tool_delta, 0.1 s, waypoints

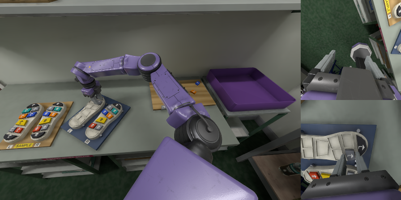R -323 509 452, 0 100 0, 27 0 96, 30. L -546 286 -93, 0 100 0, 59 0 81, 94. Base. Head -54 48. Camera 1416, 0 75 67, 100 0 0

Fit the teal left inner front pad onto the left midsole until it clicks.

R472510477499500500500 L500500500 B500500500 E502499
